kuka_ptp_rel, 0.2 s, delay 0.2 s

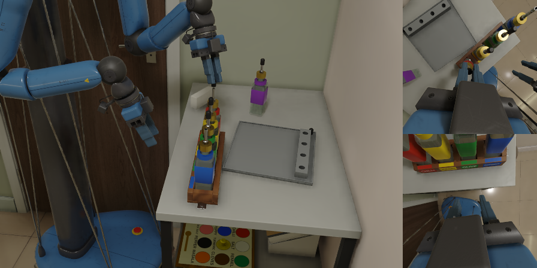R joints -21 -33 135 -1 -76 2, 311 -131 129, 40 14 -91, 32 -95 0, 45. L joints -20 0 132 9 -108 -15, 435 55 248, 33 -27 -91, -63 -78 0, 14. Torso joints 825. Base. Camera 771 -1067 807, -26 80 -54, 94 33 2

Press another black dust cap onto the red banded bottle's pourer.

R: PTP_REL {A1 0.13, A2 0.01, A3 -0.02, A4 0.08, A5 0.01, A6 -0.13}
L: PTP_REL {A1 -0.08, A2 -0.34, A3 -0.51, A4 -0.08, A5 0.84, A6 -0.07}
L: GRIP(5.9)
